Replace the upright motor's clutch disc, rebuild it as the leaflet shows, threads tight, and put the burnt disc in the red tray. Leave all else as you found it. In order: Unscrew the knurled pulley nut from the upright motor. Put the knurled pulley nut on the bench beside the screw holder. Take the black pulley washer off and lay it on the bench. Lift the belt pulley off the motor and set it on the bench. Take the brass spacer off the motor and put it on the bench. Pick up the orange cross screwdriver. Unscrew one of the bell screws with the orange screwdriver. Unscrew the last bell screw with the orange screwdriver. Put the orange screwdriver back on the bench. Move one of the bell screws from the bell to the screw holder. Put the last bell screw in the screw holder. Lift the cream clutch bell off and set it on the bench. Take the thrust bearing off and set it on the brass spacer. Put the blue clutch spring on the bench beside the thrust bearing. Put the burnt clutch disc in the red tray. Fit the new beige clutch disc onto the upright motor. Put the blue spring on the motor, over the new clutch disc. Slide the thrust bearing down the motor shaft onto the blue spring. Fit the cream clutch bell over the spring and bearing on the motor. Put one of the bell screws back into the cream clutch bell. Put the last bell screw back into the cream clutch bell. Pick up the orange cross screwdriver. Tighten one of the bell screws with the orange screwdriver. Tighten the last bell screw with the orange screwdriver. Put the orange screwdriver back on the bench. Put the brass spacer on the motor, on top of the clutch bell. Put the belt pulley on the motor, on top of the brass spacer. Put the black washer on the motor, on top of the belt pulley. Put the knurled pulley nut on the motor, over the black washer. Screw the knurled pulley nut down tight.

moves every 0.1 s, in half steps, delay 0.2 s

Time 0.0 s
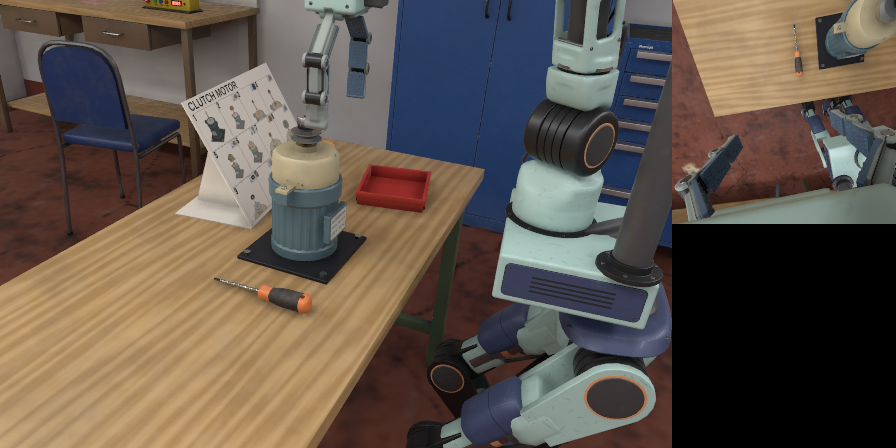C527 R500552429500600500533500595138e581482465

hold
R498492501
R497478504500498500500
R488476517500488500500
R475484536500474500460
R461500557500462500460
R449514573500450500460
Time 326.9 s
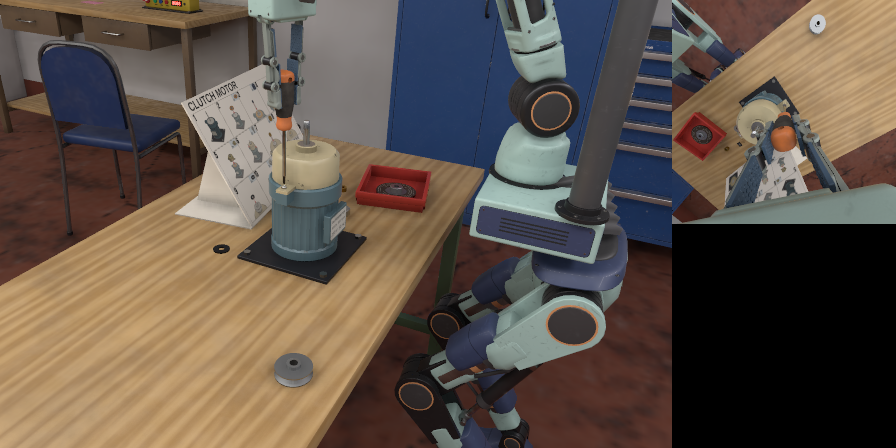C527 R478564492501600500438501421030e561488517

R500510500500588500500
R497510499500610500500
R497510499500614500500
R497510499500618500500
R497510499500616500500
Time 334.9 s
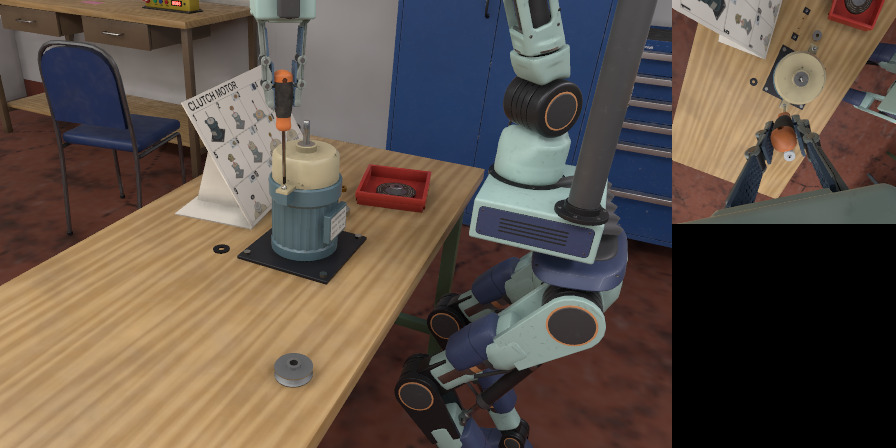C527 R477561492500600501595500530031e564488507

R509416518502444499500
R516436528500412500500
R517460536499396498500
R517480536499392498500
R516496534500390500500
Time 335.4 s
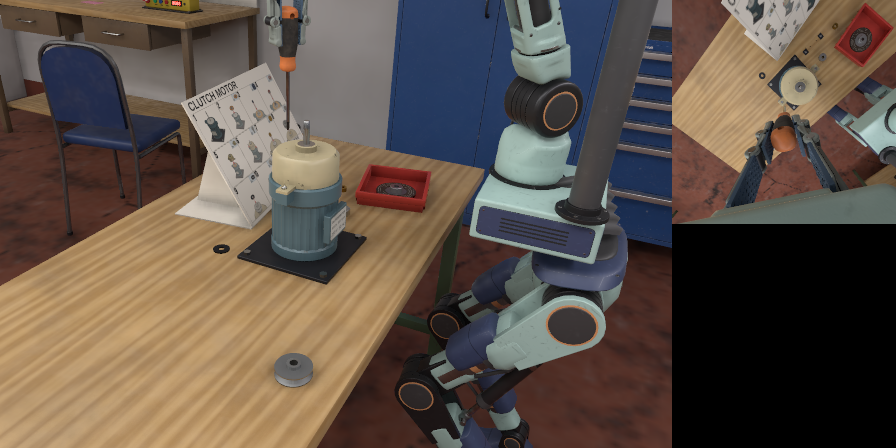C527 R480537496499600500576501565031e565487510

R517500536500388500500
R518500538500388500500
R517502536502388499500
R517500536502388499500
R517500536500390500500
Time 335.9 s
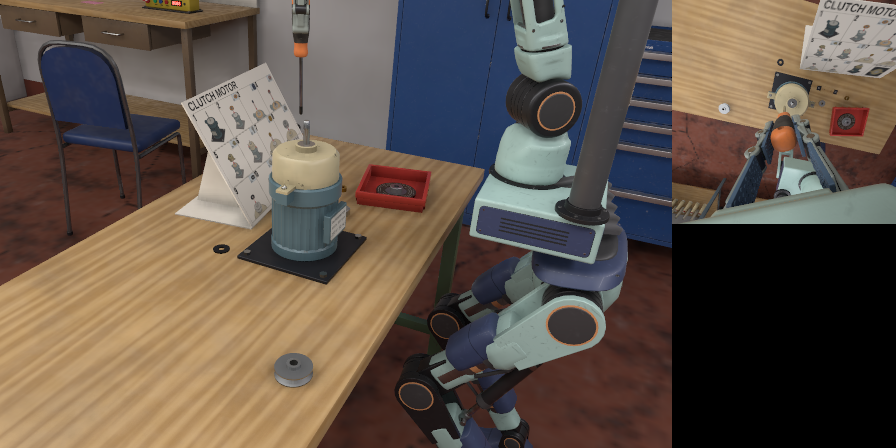C527 R484535506499600499483501599031e570485515

R517502536500390500500
R517500536500390500500
R519500535500388500500
R517502536500390500500
R517506536500388500500
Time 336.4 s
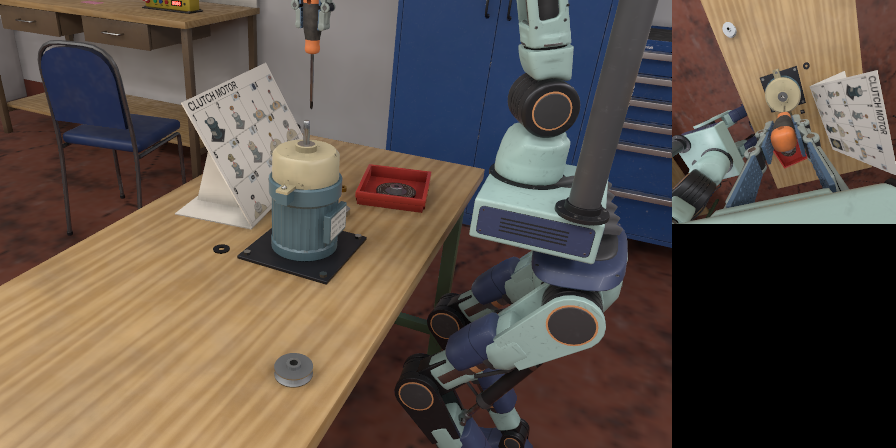C527 R489535516500600499406500535031e575483518

R516512534500390500500
R519526535502388499500
R519544535502392499500
R513568527500416500500
R509582518500442500500
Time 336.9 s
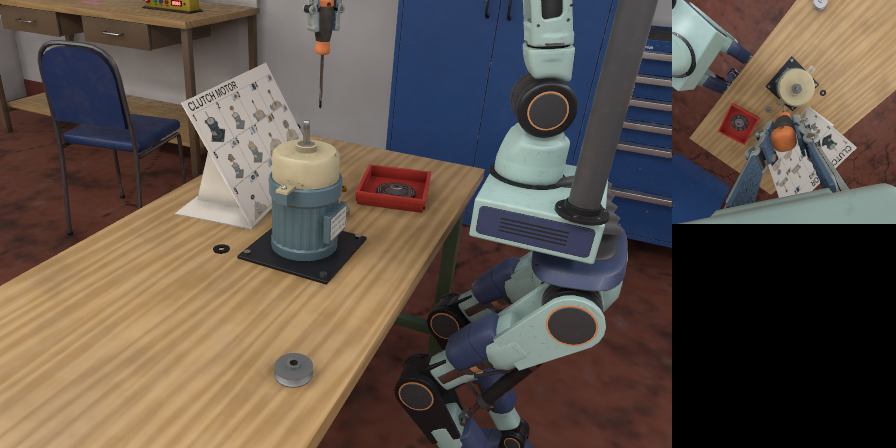C527 R494539526500600500423500436031e580482520

R505572511500468500500
R502546504
R500520500500498500500
hold
hold
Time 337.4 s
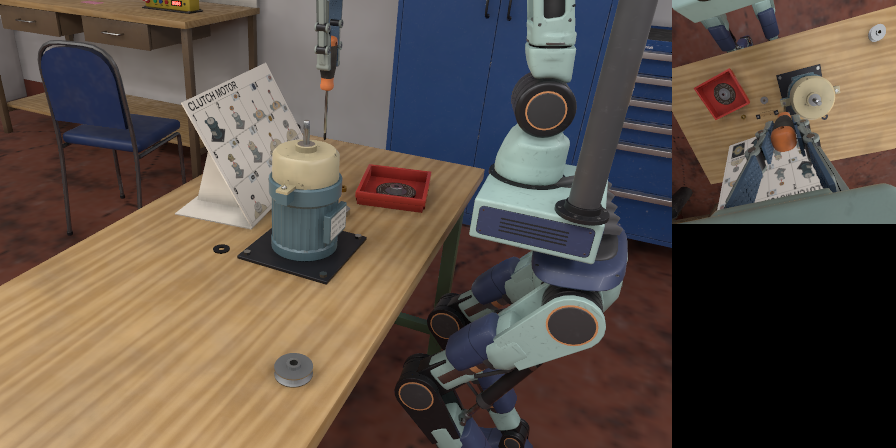C527 R496556530501600500461500408031e582482521

hold
R500522500
R501542502
R501542502
R503528501498508501500
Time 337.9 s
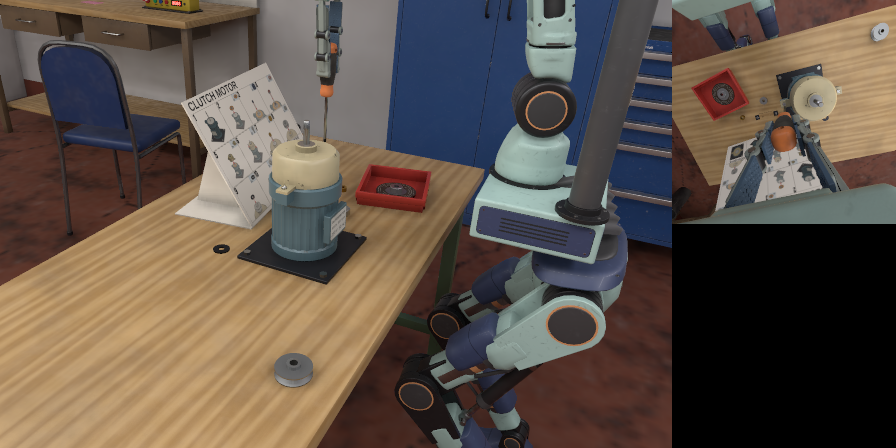C527 R496560530501600500461501408031e582482521

R502514499498546501500
R499508498500590500500
R497508499499612498500
R497508499499616498500
R499508498500616500500
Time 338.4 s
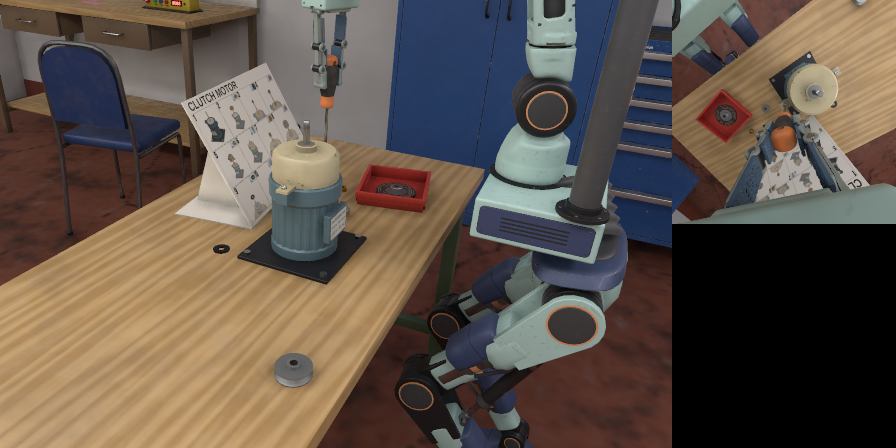C527 R496564530500600500425500434031e582482521

R499508498500616500500
R498508501500618500500
R498508501500618500500
R498508501500616500500
R498508501500618500500
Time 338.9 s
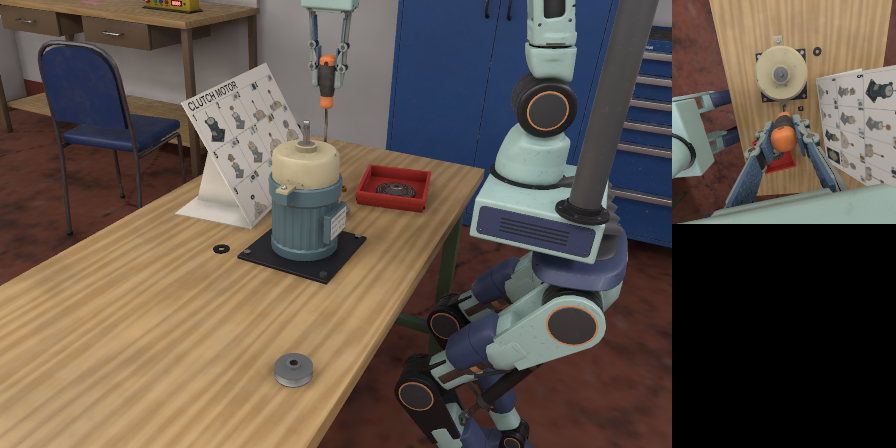C527 R496564530499600499406500535030e582482521

R498508501500618500500
R498508501500618500500
R499508503500616500500
R499508503500616500500
R501508502500618500500
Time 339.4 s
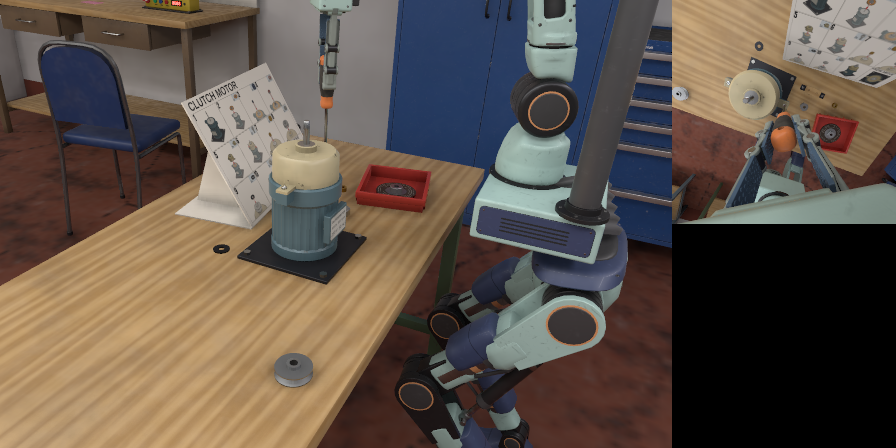C527 R495564531499600500488500599030e582482520

R500508500502618499500
R500508500502618499500
R501508502500616500500
R501508502500616500500
R501508502500618500500
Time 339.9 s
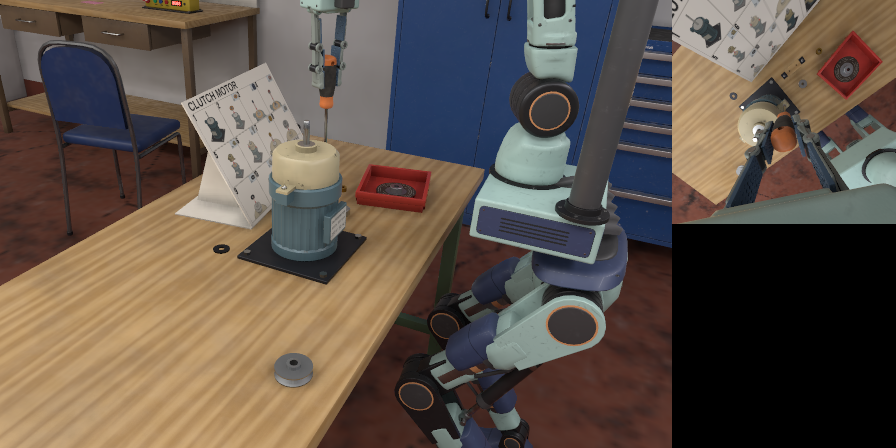C527 R495564531499600501582500557030e582482520

R502508499502618499500
R502508499500618500500
R503508501500614500500
R500508500500608500500
R500508500500568500500
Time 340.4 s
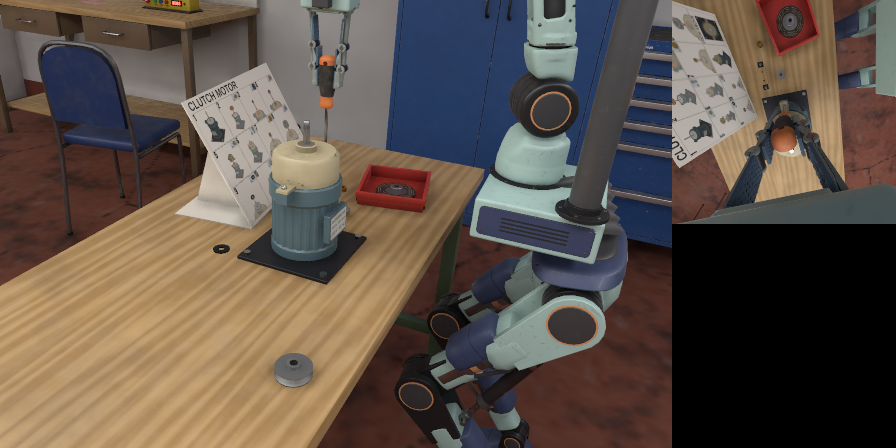C527 R496564531500600501589501454030e582482520

hold
hold
hold
R500498500
R500488500499494498500
R500486500500454500500
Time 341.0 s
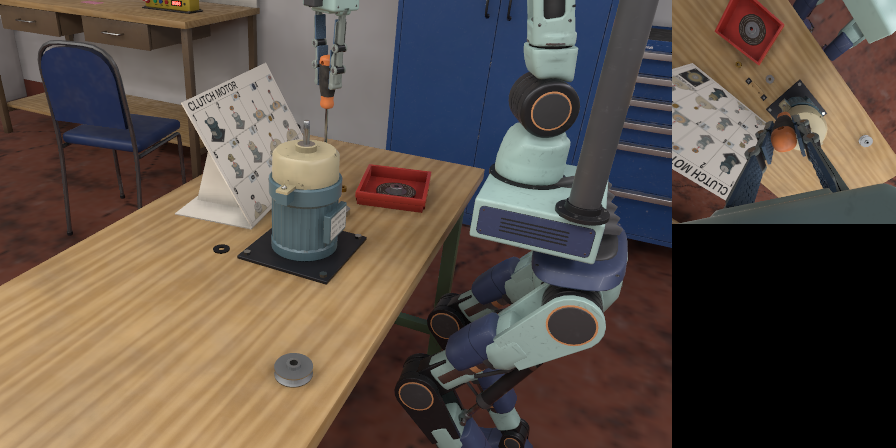C527 R496565531500600501564500423030e582482520

R498494501500412500500
R498498501500390500500
R498500501500388500500
R500500500500388500500
R499500498500388500500
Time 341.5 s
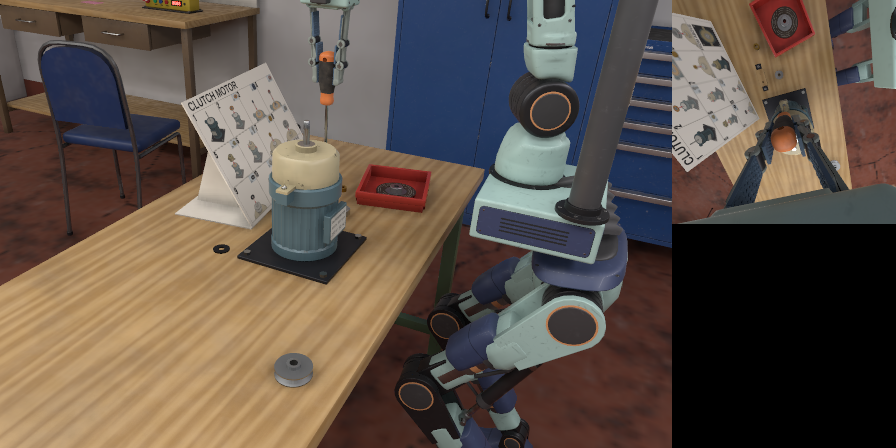C527 R496563531500600501595500468030e582482520

R499500498500386500500
R500498500500384500500
R500498500500386500500
R499500498500388500500
R499500498500384500500
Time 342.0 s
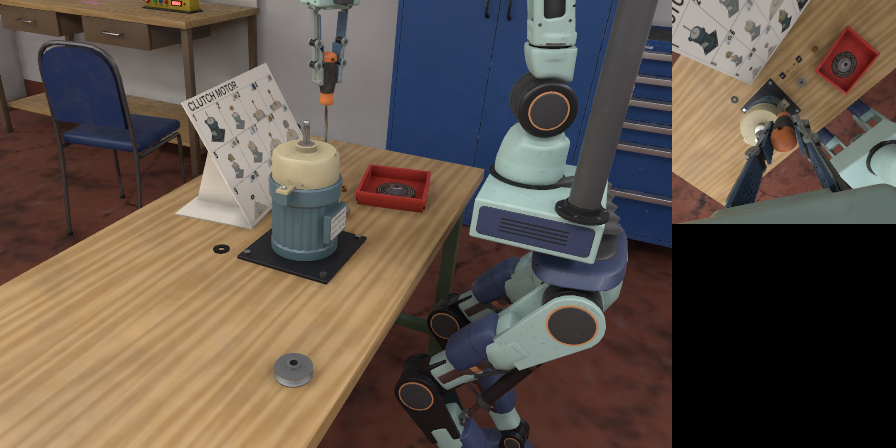C527 R495563531499600501573500568030e582482520

R500500500500384500500
R500500500500386500500
R499500498500386500500
R501500497500384500500
R502500499500386500500
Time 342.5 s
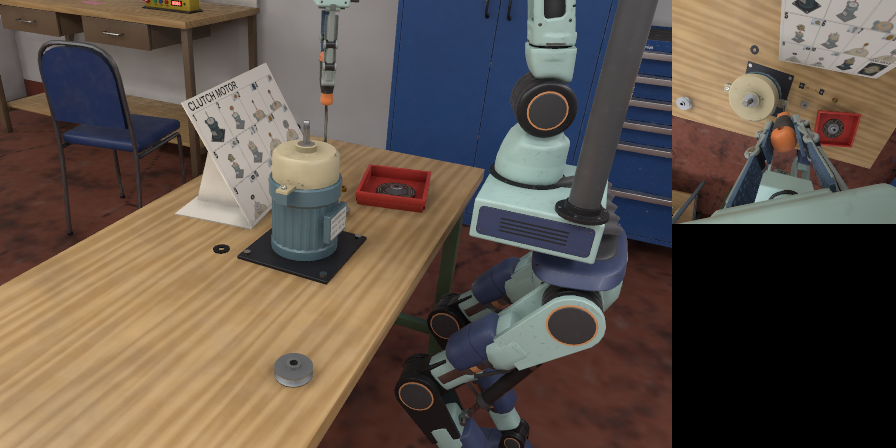C527 R495563531499600500477500597030e583482521

R502500499500386500500
R500500500500384500500
R500500500500386500500
R503498501500388500500
R503498501500386500500
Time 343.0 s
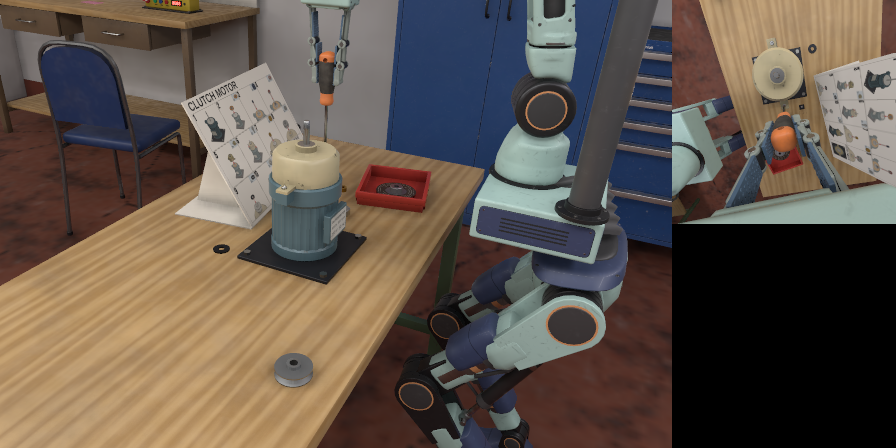C527 R495563530500600499403500524030e582482521

R500502500500394500500
R500512500500434500500
R500518500500486500500
R500514500500544500500
R500508500500588500500
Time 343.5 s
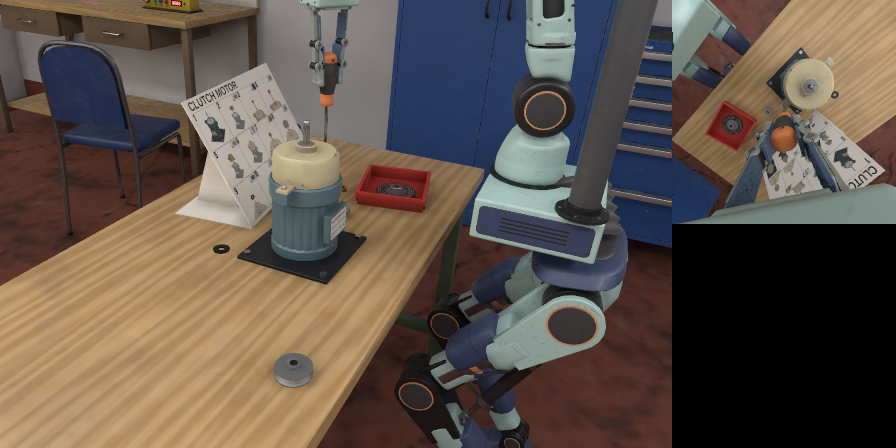C527 R496564530501600499422500438030e582482521

R497508499500610500500
R497508499500618500500
R498508501500616500500
R498508501500618500500
R498508501500618500500
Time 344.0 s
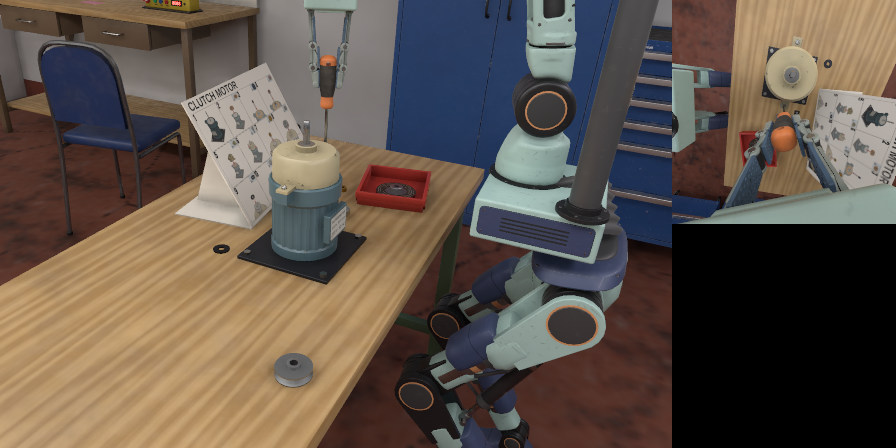C527 R496565530500600499400500507030e582482521

R498508501500614500500
R498508501500616500500
R498508501500618500500
R499508503500616500500
R501508502500616500500
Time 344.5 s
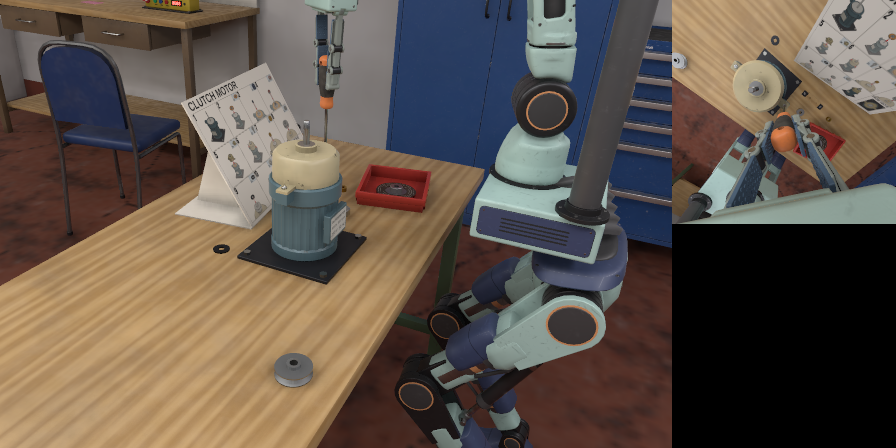C527 R495565530499600499460500591030e582482521

R501508502500616500500
R500508500502616499500
R501508502500618500500
R501508502500618500500
R501508502500616500500
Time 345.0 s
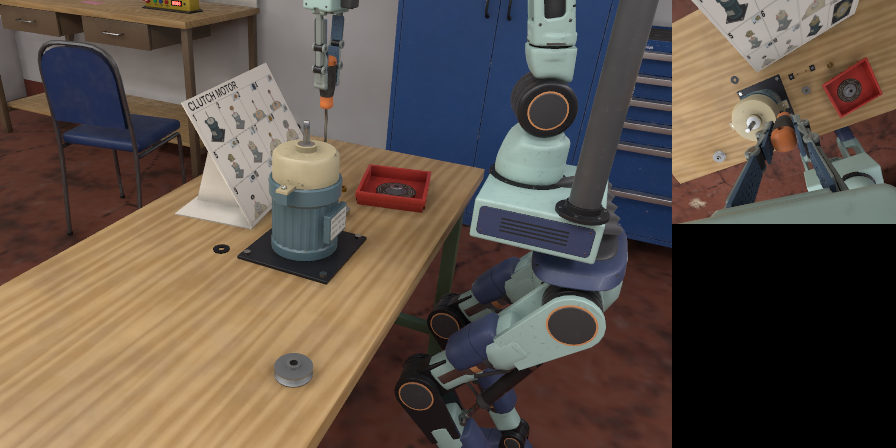C527 R495565531499600501561500579030e582482520

R500508500500616500500e494500492
R500508500500618500500
R502508499502614499500
R502508499500616500500
R501508502500608500500
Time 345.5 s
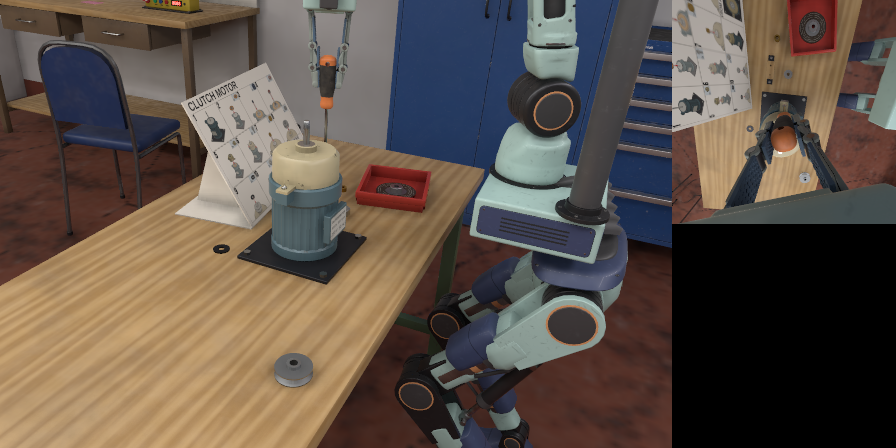C527 R496565531500600501599500484030e582482519

R500508500500568500500
R500508500500526500500
hold
hold
R500498500
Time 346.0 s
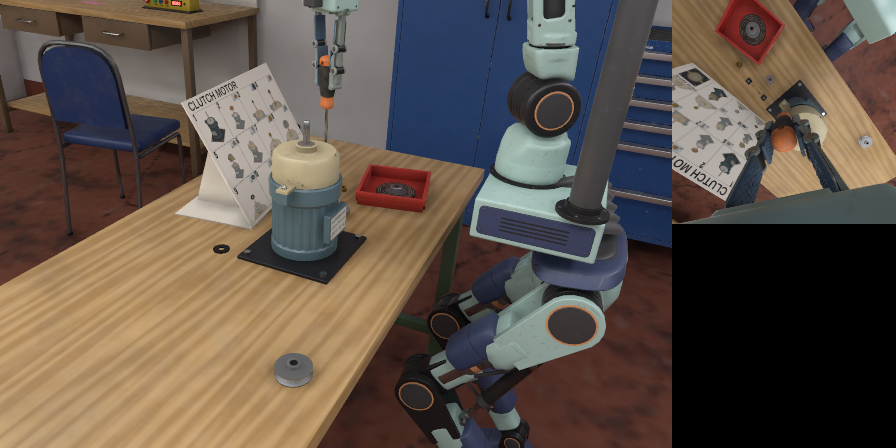C527 R496565531500600501564500423030e582482519

R500488500499494498500
R498486501500454500500
R498494501500412500500
R500500500500392500500
R500500500500386500500
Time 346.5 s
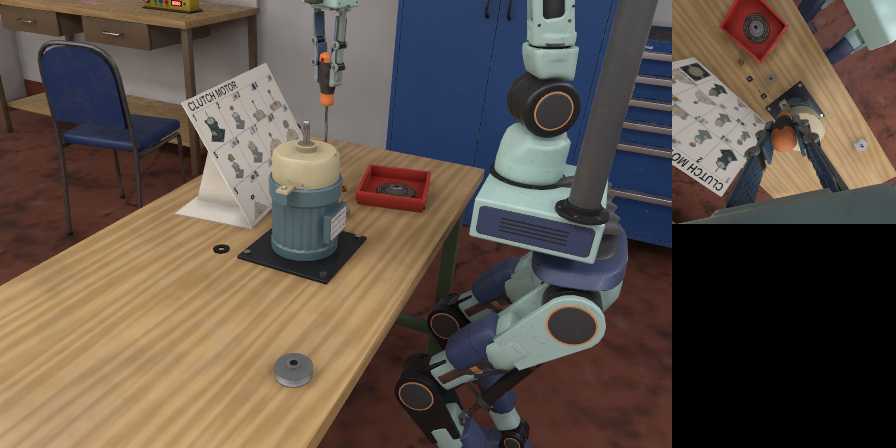C527 R496563531500600501574500433030e582482519

R500498500500386500500
R497500499500386500500
R497500499500386500500
R499500498500386500500
R500500500500384500500
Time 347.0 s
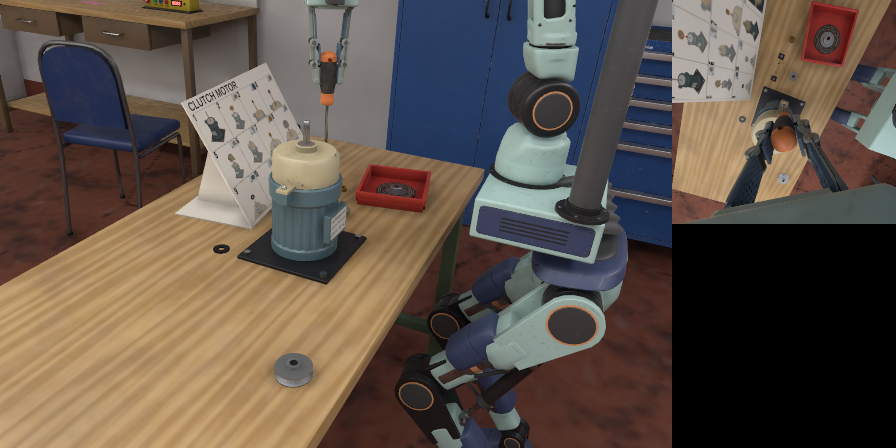C527 R496563531499600501595500530030e582482520

R500500500500386500500
R499500498500386500500
R499498498500386500500
R500498500500386500500
R500500500500386500500
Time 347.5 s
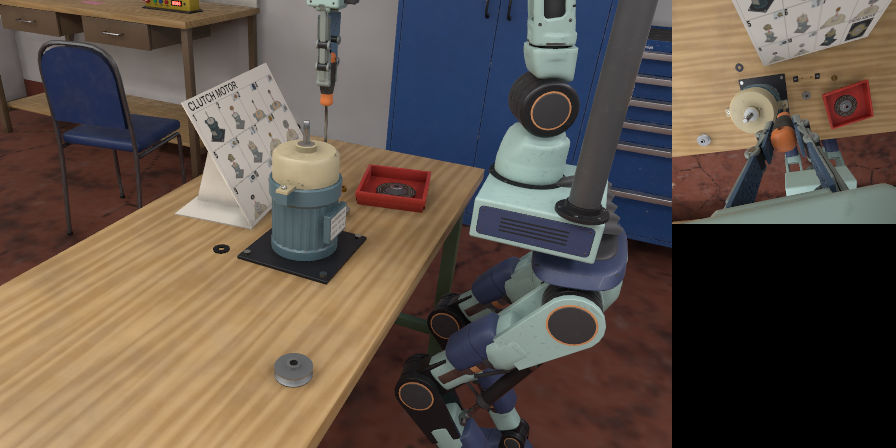C527 R495563531499600500519500598030e582482520

R501500497500384500500
R502500499500384500500
R502500499500386500500
R500500500500388500500
R500500500500384500500
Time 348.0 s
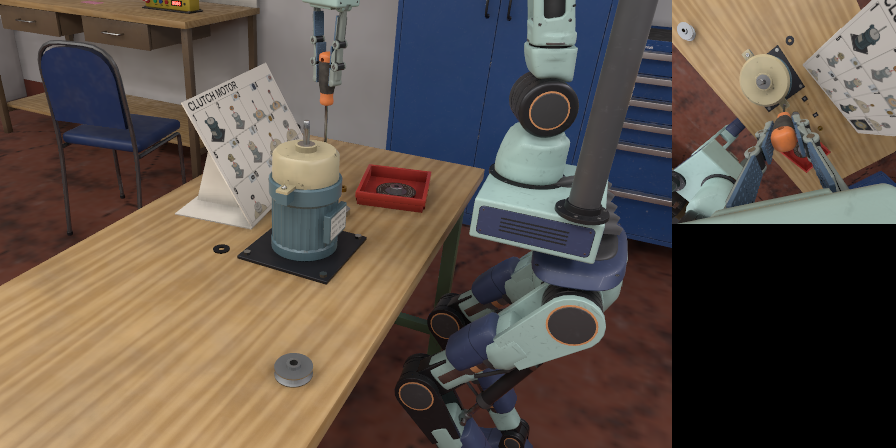C527 R495563530499600499422500563030e582482520

R501500502500384500500
R503500501500386500500
R502500499500394500500
R500510500500434500500
R500520500500484500500
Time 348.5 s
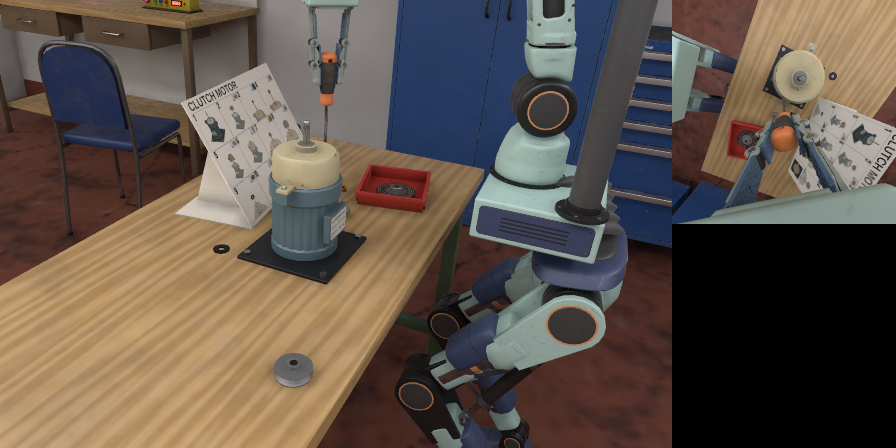C527 R496563530500600499407500462030e582482521

R500516500500544500500
R500508500500590500500
R497508499500610500500
R497508499500616500500
R498508501500616500500
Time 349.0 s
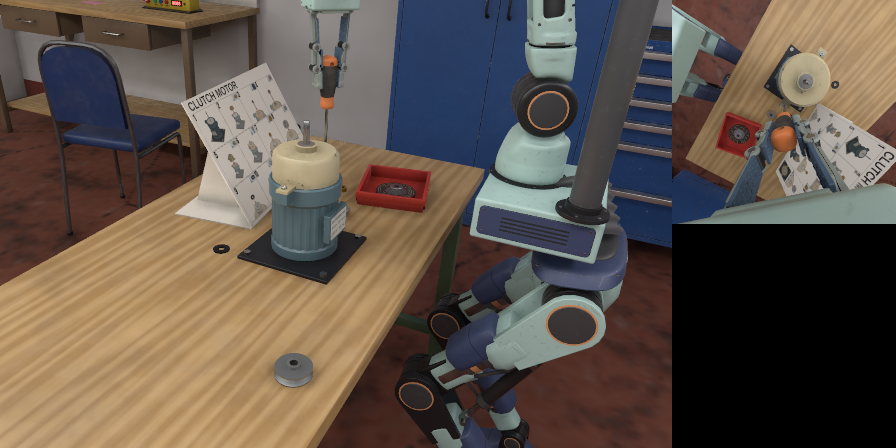C527 R496565530500600499406500466030e582482521

R498508501500616500500
R498508501500616500500
R498508501500618500500
R498508501500618500500
R498508501500618500500
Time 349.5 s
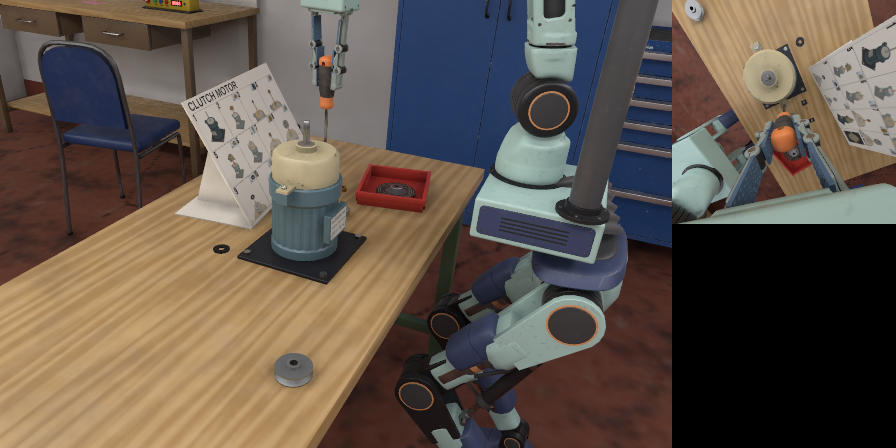C527 R495565530499600499425500566030e582482520

R499508503500616500500
R501508502500616500500
R501508502500618500500
R500508500502618499500
R500508500500616500500
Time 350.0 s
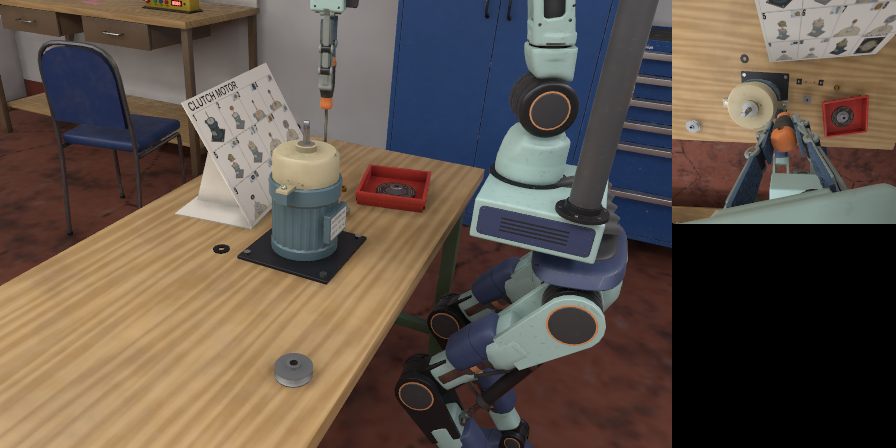C527 R495565531499600500522500598030e582482520

R501508502500618500500
R501508502500618500500
R501508502500616500500
R500508500500616500500
R500508500500618500500
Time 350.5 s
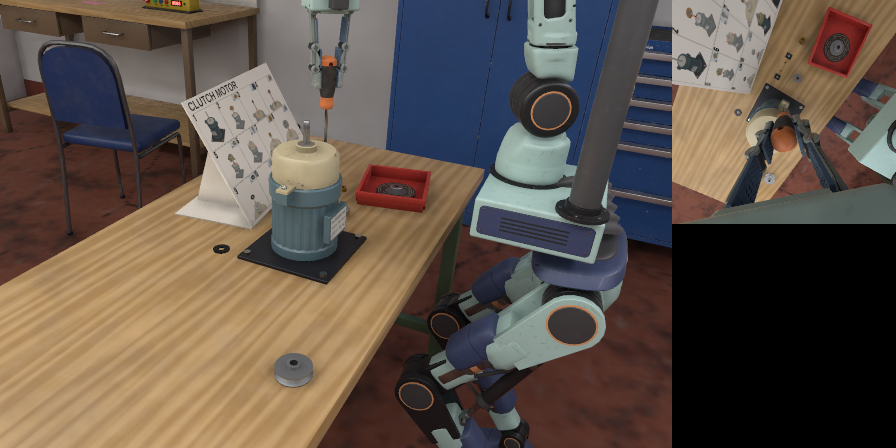C527 R496565531499600501597501526030e582482520

R500508500500616500500
R502508499500608500500
R500508500500570500500
hold
hold
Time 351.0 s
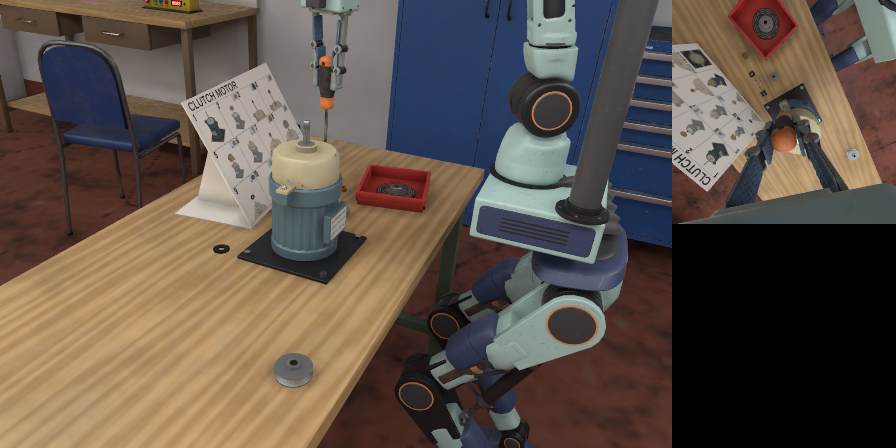C527 R496565531500600501571500430030e582482520

R500508500
R500506500
R500498500
R500488500500494500500
R500486500500454500500
R498492501500412500500
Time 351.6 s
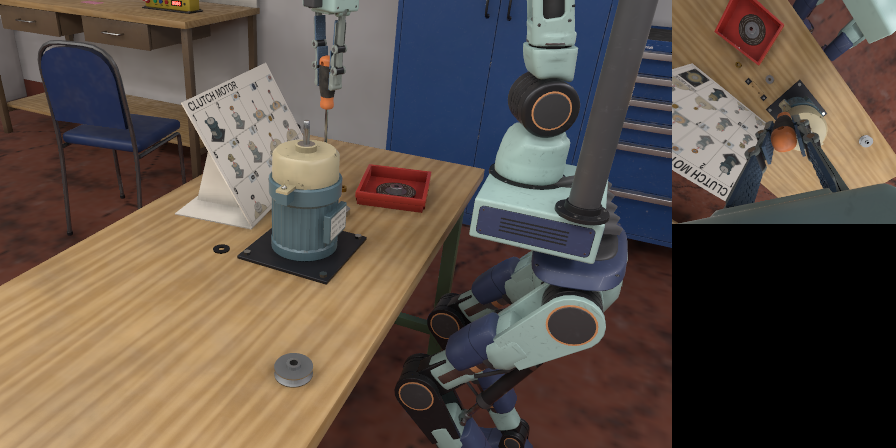C527 R496565531500600501564500423030e582482520

R498500501500392500500
R500500500500388500500
R500500500500386500500
R497500499500384500500
R497500499500386500500
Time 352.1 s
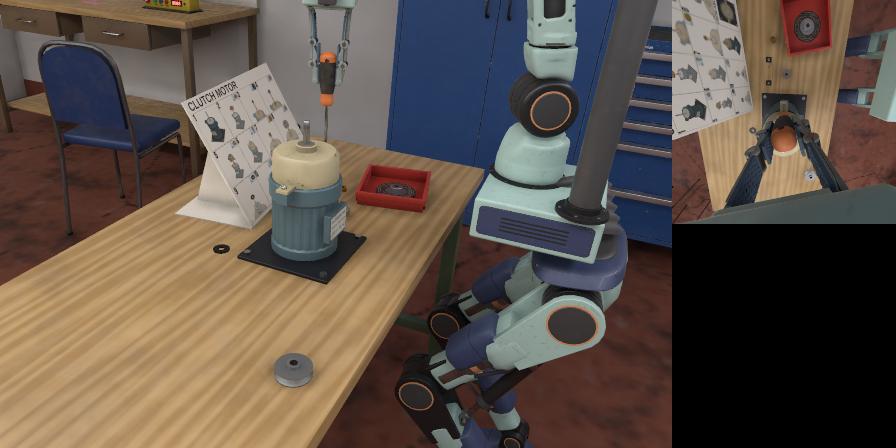C527 R496563531500600501600500499030e582482520

R499500498500386500500
R500500500500386500500
R500498500500386500500
R499498498500386500500
R499500498500386500500
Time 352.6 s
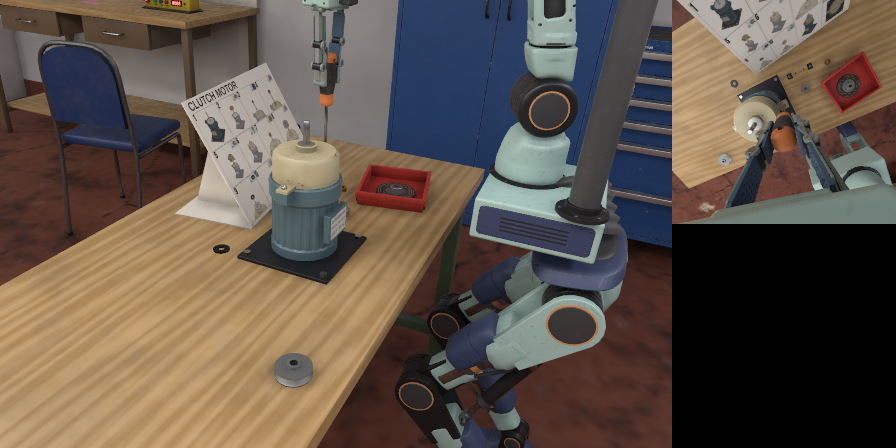C527 R495563531499600500549500587030e582482520

R500500500500386500500
R502500499500386500500
R502500499500386500500
R502500499500388500500
R500500500500386500500
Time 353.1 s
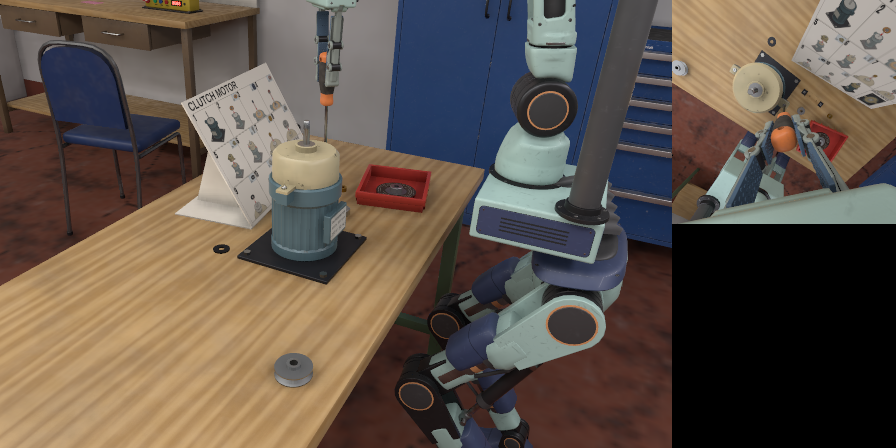C527 R495563530499600499446500584030e582482521

R500500500500386500500
R500500500500386500500
R502500499500386500500
R502500499500386500500
R503500501500396500500
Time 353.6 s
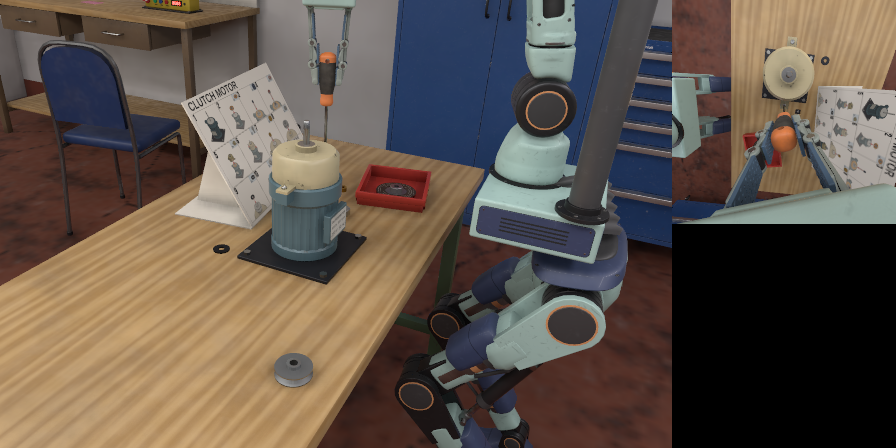C527 R496563530500600499400500493030e582482521

R500510500500436500500
R500518500500484500500
R500516500500544500500
R500508500500590500500
R497508499500610500500
